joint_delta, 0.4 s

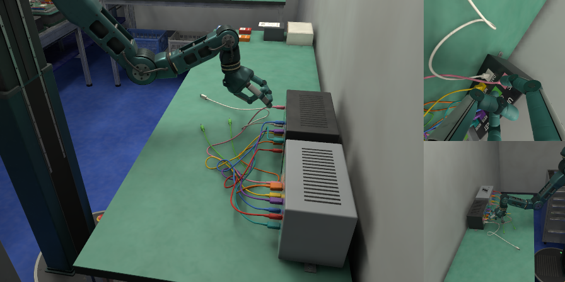R joints -16 30 84 -3 -105 15, 646 128 958, 75 0 -66, 66 0 75, 32, tips 0 29 107, 19 11 152, -19 11 152. Torso joints 730. Base. Camera 660 -893 1488, -15 82 -56, 98 18 -1

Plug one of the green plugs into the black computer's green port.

R551413664550455217500t500500499i500500499m500500500 B500500500
